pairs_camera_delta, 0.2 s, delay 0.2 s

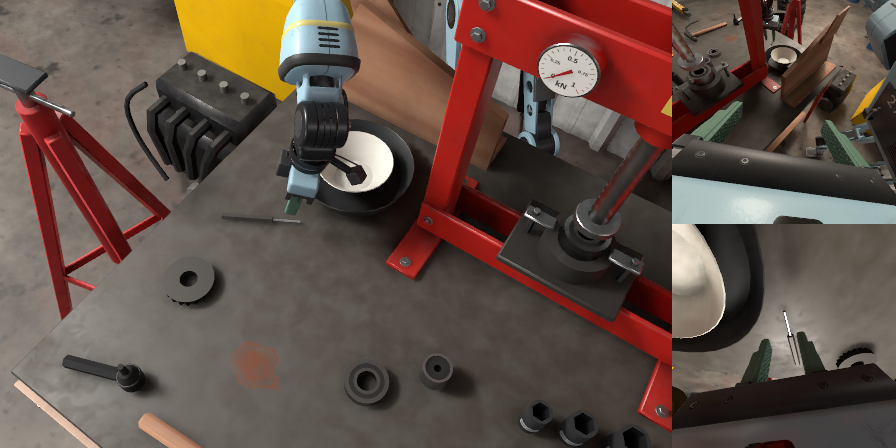R -77 -46 1064, -26 50 83, -8 84 -53, 36. L 580 -303 938, -83 35 44, 0 -78 63, 110. Camera 947, 1 -54 -84

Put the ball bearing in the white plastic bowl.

R: position x=-2 y=+28 z=+33 rotation rx=-0.1 ry=-0.7 rz=-0.5 | L: position x=+0 y=+0 z=+0
